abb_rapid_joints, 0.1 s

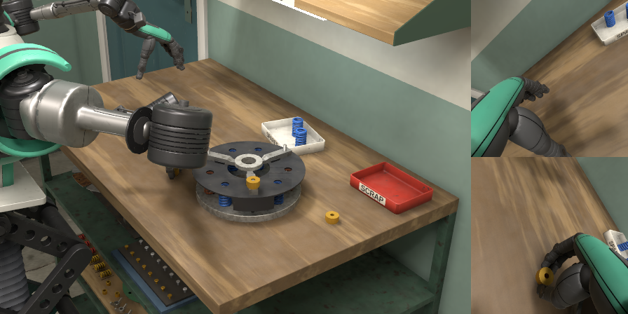R joints 105 64 -117 136 52 -43 42, 380 -98 15, -1 -1 -100, 71 70 -1, 21, tips 14 25 124, 23 62 125, 6 59 125, -10 43 56, -22 42 51. L joints 77 56 -61 126 54 -89 62, 485 154 149, 0 -1 -100, -100 0 0, 96, tips 15 12 123, 21 -106 124, 4 -106 125, -13 -107 122, -28 -104 102. Torso joints 237. Base. Camera -244 -1310 796, 48 73 -48, 84 -55 0
T_ROB_R: MoveAbsJ [105.1,64.0,-117.4,136.2,52.4,-43.2,42.5], vmax, fine, tool0;
T_ROB_R: g_MoveTo 20.7;
T_ROB_R: Set_thumb [14.4,24.7,124.5];
T_ROB_R: Set_index [23.3,61.6,125.2];
T_ROB_R: Set_middle [6.4,59.2,125.1];
T_ROB_R: Set_ring [-10.0,43.1,56.0];
T_ROB_R: Set_little [-22.0,41.6,50.5];
T_ROB_L: MoveAbsJ [77.0,55.6,-60.8,125.6,53.8,-89.4,61.9], vmax, fine, tool0;
T_ROB_L: g_MoveTo 96.0;
T_ROB_L: Set_thumb [15.1,12.0,123.1];
T_ROB_L: Set_index [21.1,-105.7,124.2];
T_ROB_L: Set_middle [4.0,-106.2,125.3];
T_ROB_L: Set_ring [-12.5,-106.9,121.5];
T_ROB_L: Set_little [-28.1,-104.4,102.2];
Set_torso [236.7];
Set_base [0.0,0.0,0.0];

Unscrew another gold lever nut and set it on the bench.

T_ROB_R: MoveAbsJ [105.6,64.2,-117.1,136.6,53.4,-43.8,42.0], vmax, fine, tool0;
T_ROB_R: g_MoveTo 23.2;
T_ROB_R: Set_thumb [14.4,23.7,124.4];
T_ROB_R: Set_index [23.3,64.6,125.2];
T_ROB_R: Set_middle [6.1,60.8,124.9];
T_ROB_R: Set_ring [-10.1,43.3,56.0];
T_ROB_R: Set_little [-21.6,41.6,50.4];
T_ROB_L: MoveAbsJ [77.0,55.7,-60.7,125.7,53.8,-89.4,62.0], vmax, fine, tool0;
